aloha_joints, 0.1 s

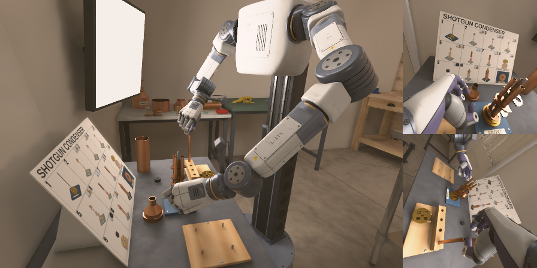R joints 14 37 -60 127 -1 -69 27, 388 -79 174, 20 -16 -97, 78 63 6, 11, tips 17 29 107, 17 65 108, 7 43 74, -10 40 66, -21 39 60. L joints 55 42 -107 60 19 28 110, 569 196 96, -12 -76 -64, -99 15 0, 11, tips 18 -28 107, 18 -66 108, 6 -43 74, -10 -40 66, -21 -39 59. Torso joints 860. Base. Camera 815 694 464, -51 -80 -31, -85 53 3
[0.967, 0.739, -1.862, 1.050, 0.328, 0.491, 1.915, 0.12, 0.018, -0.028, 0.107, 0.018, -0.066, 0.108, 0.006, -0.043, 0.074, -0.010, -0.040, 0.066, -0.021, -0.039, 0.059, 0.236, 0.645, -1.043, 2.210, -0.013, -1.210, 0.479, 0.11, 0.017, 0.029, 0.107, 0.017, 0.065, 0.108, 0.007, 0.043, 0.074, -0.010, 0.040, 0.066, -0.021, 0.039, 0.060, 0.860, 0.000, 0.000, 0.000]

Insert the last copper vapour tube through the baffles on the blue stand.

[0.967, 0.738, -1.863, 1.047, 0.328, 0.493, 1.917, 0.12, 0.018, -0.028, 0.107, 0.018, -0.066, 0.108, 0.006, -0.043, 0.074, -0.010, -0.040, 0.066, -0.021, -0.039, 0.058, 0.204, 0.664, -1.040, 2.228, -0.057, -1.222, 0.501, 0.11, 0.018, 0.029, 0.107, 0.017, 0.065, 0.108, 0.007, 0.044, 0.074, -0.010, 0.040, 0.066, -0.021, 0.039, 0.060, 0.860, 0.000, 0.000, 0.000]
